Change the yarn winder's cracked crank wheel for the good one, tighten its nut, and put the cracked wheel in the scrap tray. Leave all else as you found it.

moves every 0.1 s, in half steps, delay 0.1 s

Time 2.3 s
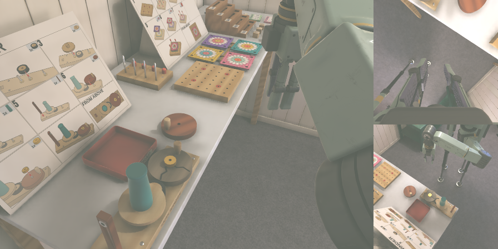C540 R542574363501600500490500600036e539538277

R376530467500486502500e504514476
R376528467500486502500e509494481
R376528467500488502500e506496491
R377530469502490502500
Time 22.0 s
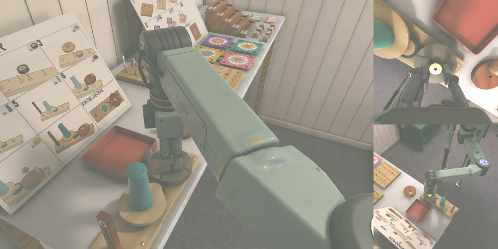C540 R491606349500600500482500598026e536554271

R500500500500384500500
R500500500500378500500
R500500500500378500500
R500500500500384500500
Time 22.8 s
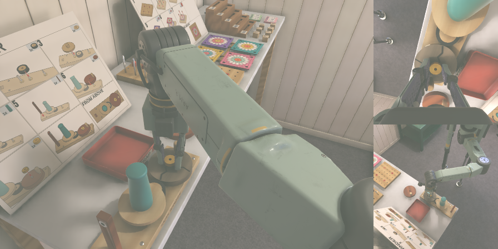C540 R491606349500600500400500506025e537550272

R500500500500616500500
R500500500500622500500
R500500500500622500500
R500500500500618500496
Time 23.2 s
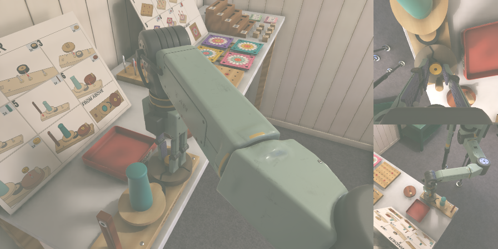C540 R491606349500600500427500568032e536552272

R500500500500592500500
R500502500500550500488
R500502500500480500500
R500500500500416500500
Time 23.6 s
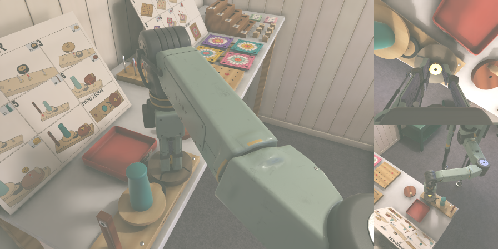C540 R491606349500600500483500599026e536555271

R500500500500384500500
R500500500500378500500
R500500500500380500500
R500500500500384500500
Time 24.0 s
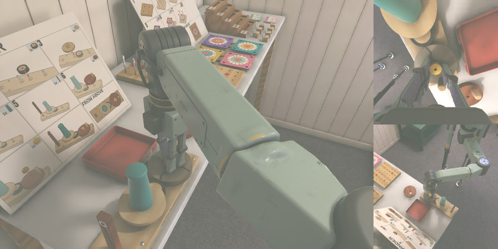C540 R491606349500600500423500564025e536552271

R500500500500410500500
R500500500500448500510
R500500500500520500500
R500500500500584500507
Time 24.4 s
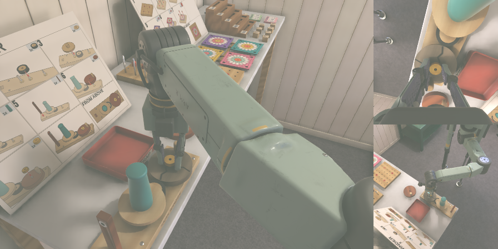C540 R491606349500600500400500506026e537549272

R500500500500614500500
R500500500500622500500
R500500500500622500500
R500500502500618500496
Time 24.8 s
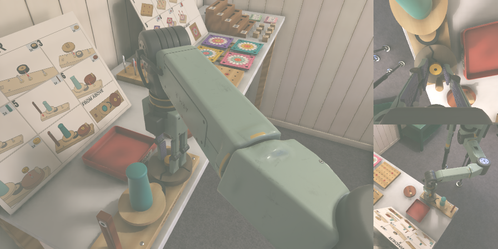C540 R491606349500600500428500569033e536552271

R502500502500590500500
R502500500500550500487
R500500498500478500500
R498500500500416500500
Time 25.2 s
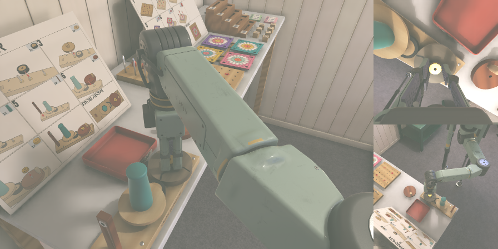C540 R491606349500600500483500598026e536554271

R498500500500384500500
R498500500500378500500
R500500500500376500500
R500500500500382500500e502492498
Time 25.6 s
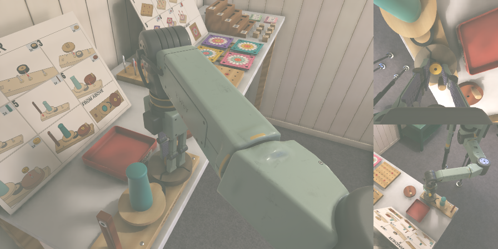C540 R491606349500600500423500564025e537552271

R500500500500412500500
R500500500500444500500
R500500500500472500500
hold
